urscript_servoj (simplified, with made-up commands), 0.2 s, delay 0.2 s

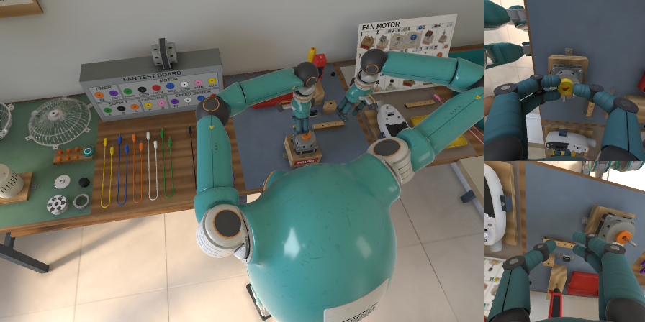R joints 78 109 -54 133 109 -83 -44, 322 -345 203, 1 1 -100, -1 100 1, 25, tips 0 -22 145, 12 20 147, -12 20 147. L joints 113 11 -71 80 -81 93 78, 360 -158 178, -7 2 -100, 96 -26 -7, 15, tips 0 20 129, 12 -13 131, -12 -12 131. Torso joints 453. Base. Camera -188 284 1068, 48 -20 -85, -40 -92 -1
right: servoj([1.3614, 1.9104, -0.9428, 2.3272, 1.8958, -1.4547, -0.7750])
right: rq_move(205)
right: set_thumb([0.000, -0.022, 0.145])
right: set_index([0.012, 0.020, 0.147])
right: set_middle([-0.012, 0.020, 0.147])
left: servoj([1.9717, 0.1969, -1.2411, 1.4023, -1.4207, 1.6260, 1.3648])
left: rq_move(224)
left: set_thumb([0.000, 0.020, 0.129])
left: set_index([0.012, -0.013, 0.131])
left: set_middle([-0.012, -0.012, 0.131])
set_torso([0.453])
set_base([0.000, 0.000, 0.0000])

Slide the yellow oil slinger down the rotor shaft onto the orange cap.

right: set_index([0.012, 0.020, 0.146])
right: set_middle([-0.012, 0.020, 0.146])
left: servoj([2.0290, 0.0768, -1.2293, 1.2484, -1.4116, 1.6308, 1.3432])
left: rq_move(254)
left: set_thumb([0.000, 0.017, 0.128])
left: set_index([0.012, -0.011, 0.130])
left: set_middle([-0.012, -0.010, 0.130])
set_base([0.000, 0.000, 0.0001])
